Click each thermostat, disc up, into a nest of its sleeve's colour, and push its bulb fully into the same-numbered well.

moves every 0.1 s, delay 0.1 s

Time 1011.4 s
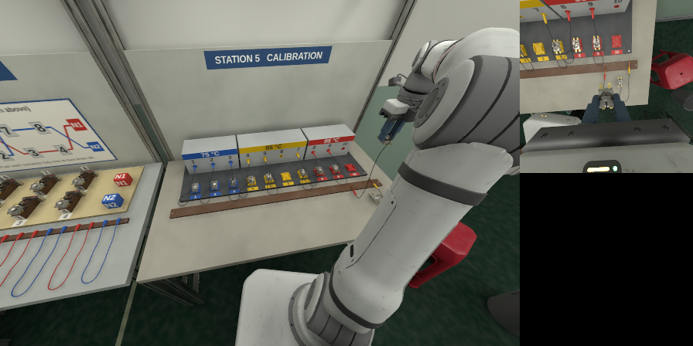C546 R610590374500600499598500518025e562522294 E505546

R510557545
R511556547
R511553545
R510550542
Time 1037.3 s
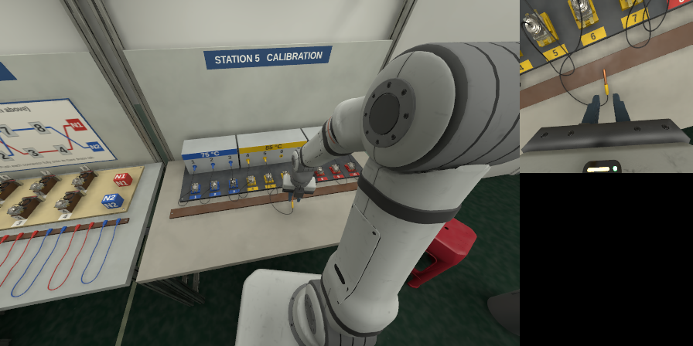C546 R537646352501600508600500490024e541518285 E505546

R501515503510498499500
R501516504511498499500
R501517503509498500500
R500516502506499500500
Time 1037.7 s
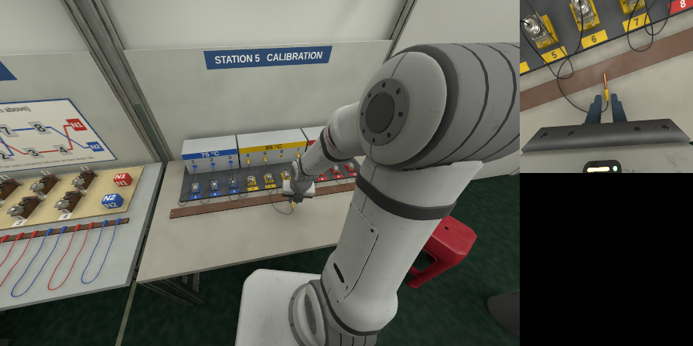C546 R537651353502598519600500492017e540518287 E505546

R500515501
R499513500502500500500
R500508499
R500503499
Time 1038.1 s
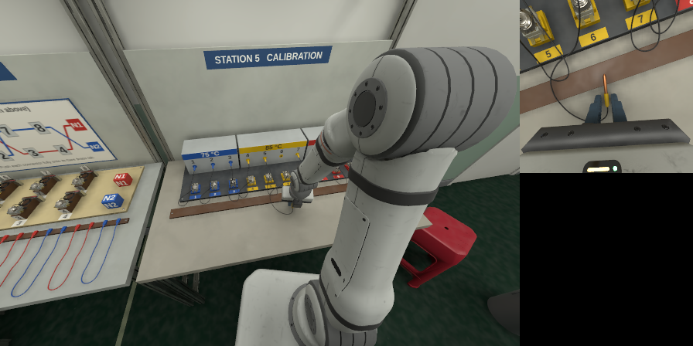C546 R537658353501597525600500493017e540520292 E505546

hold
R500500500500500500483
hold
hold
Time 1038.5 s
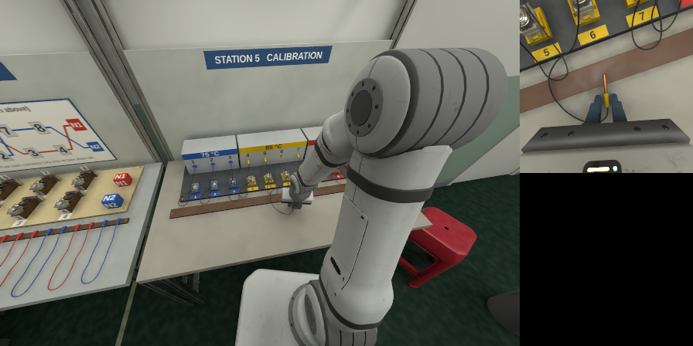C546 R537658353501597526600500493017e540520293 E505546

hold
hold
hold
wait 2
R500488501
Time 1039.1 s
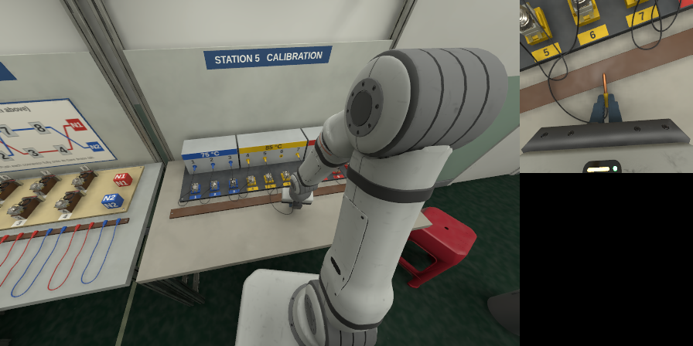C546 R537658353501597526600500493007e540520293 E505546

R500475501
R500462504
R499459508499499500500
R498465521497496499500
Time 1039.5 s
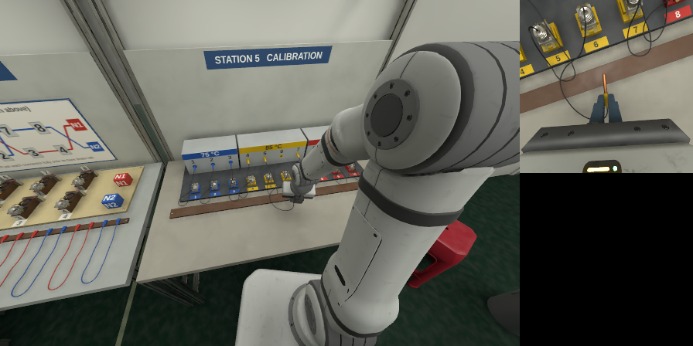C546 R537648354501597526600500493007e541517285 E505546

R497476532495493499500
R496488545493491499500
R495494552492490500500
R495496555492489500500
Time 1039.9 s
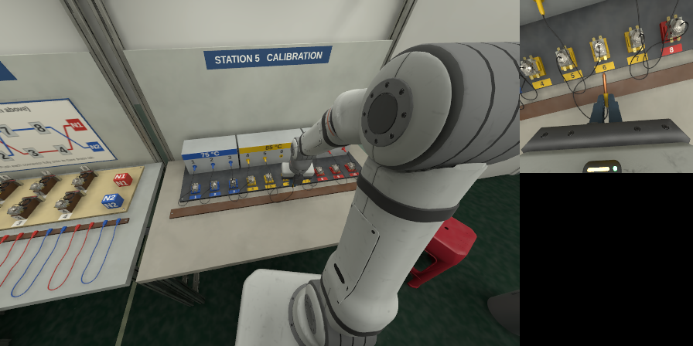C546 R536639371500599517600499505007e540519291 E505546

R495498554493489500500
R495503549495491500500
R495509543497495500500
R496514537499498500500
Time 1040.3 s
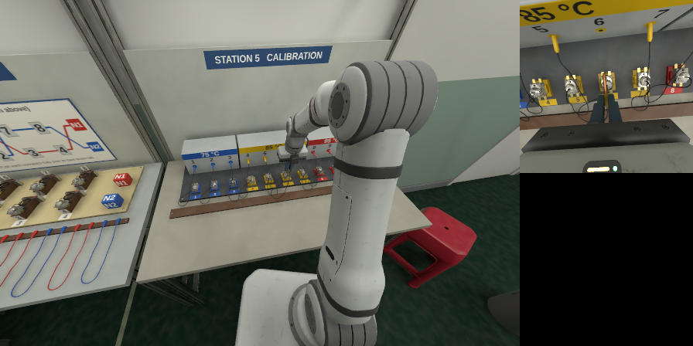C546 R534640391498600508599500517007e539527310 E505546

R496515532
R496512525
R496506520
R498502511
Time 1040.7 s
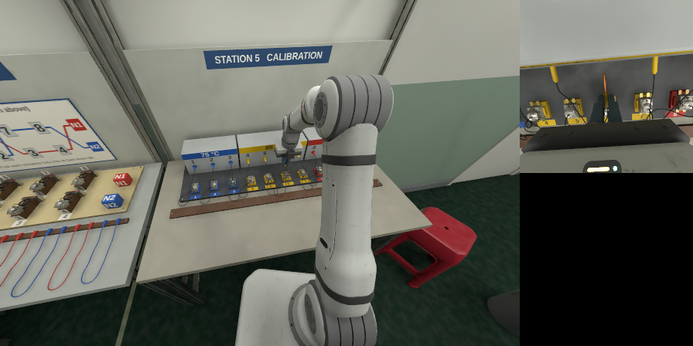C546 R532645402498600508598500518007e538534320 E505546

hold
R500500500
hold
hold
hold
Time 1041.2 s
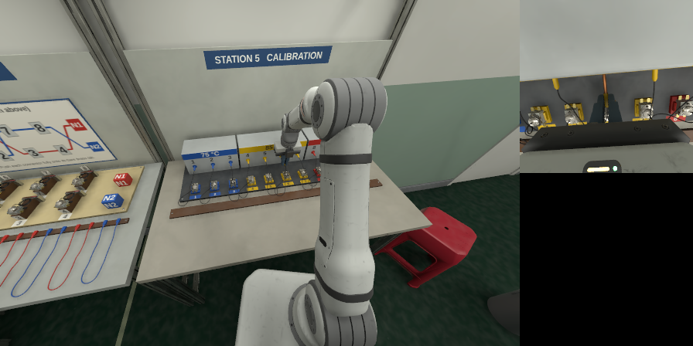C546 R532645403498600508598500518007e538534320 E505546

hold
R500499502
R500499504500500499500
R499499507
R498500510
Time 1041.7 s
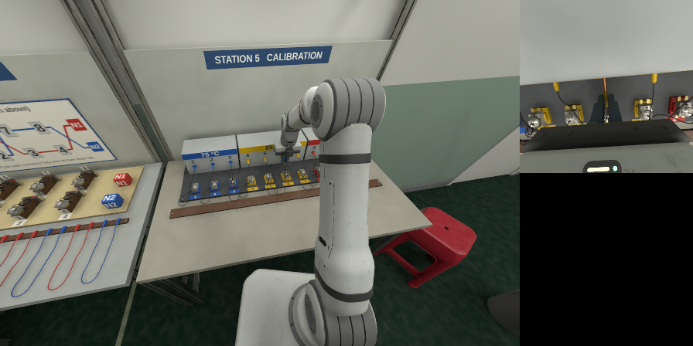C546 R532645404499600508598500518007e538535321 E505546

R498500512
R498500512
R498500512
R498500512500500500500
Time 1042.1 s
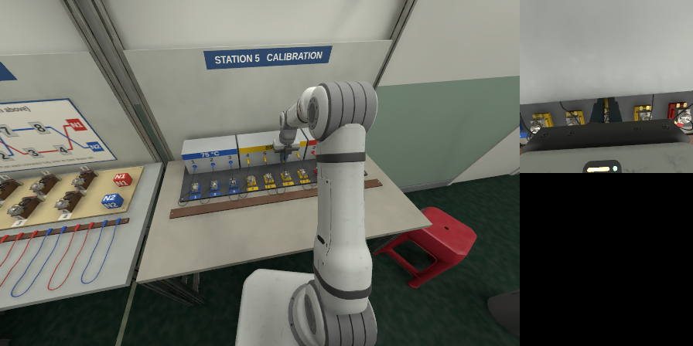C546 R531645408499600508598500518007e537537324 E505546

R497500515
R497500515
R496501518
R496501521
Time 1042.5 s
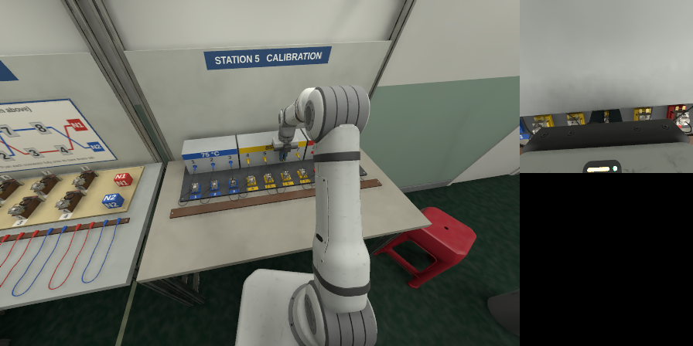C546 R530645412499600505598500518008e537540328 E505546

R497500517
hold
R498499510
R498499510
hold
R498499508
R499499505
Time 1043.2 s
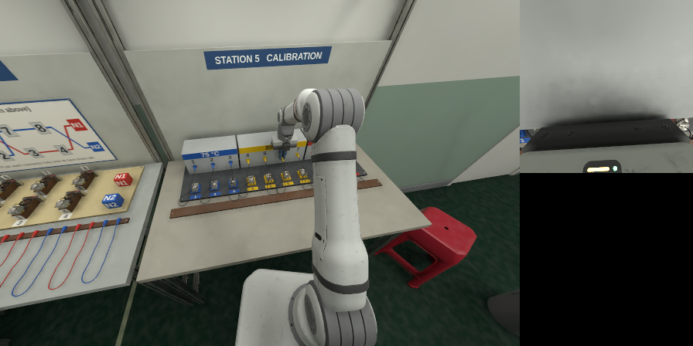C546 R530645414499600505598500518007e537542330 E505546

R499499503503500501510
R499499502503500501506
hold
R500500499501500500500
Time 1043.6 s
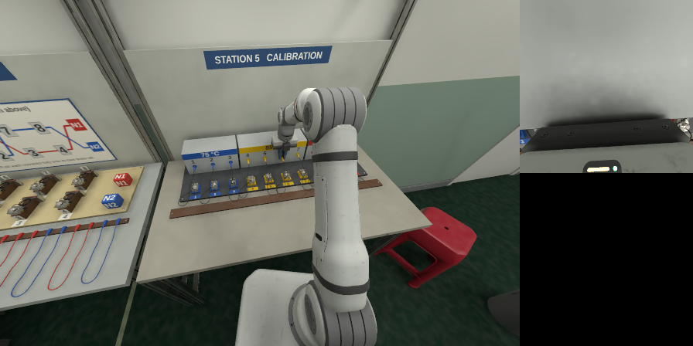C546 R530645414499600507598500518016e537541328 E505546

R502499493
R504500483
R505500476
R505500475
